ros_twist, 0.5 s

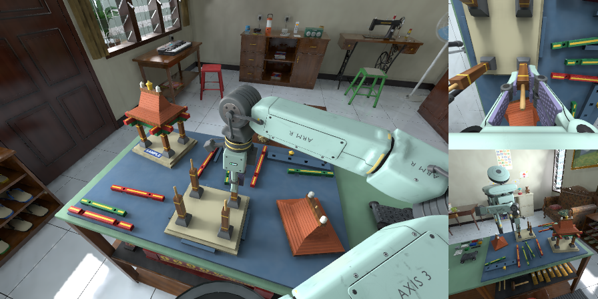R 578 -56 136, -1 0 -100, 95 -33 -1, 17. Base. Camera 240 -5 567, 75 -4 -66, -6 -100 0

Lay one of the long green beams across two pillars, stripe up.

twist: {linear: {x: 0.000, y: 0.000, z: 0.007}, angular: {x: 0.00, y: 0.00, z: -0.02}}
gripper: {position: 0.029}
cmd_vel: {linear: {x: 0.000, y: 0.000}, angular: {z: 0.000}}
